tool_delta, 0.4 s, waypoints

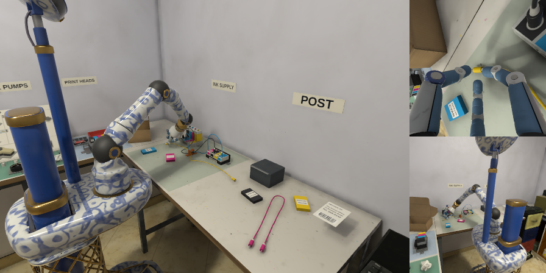R -230 563 1415, -49 72 49, 51 70 -51, 21, tips 0 -21 146, 15 9 146, -15 9 146. Base. Camera 602, 0 36 93, 100 0 0

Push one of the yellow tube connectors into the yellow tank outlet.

R500503499502502502500i500501500m500500500 B500500500
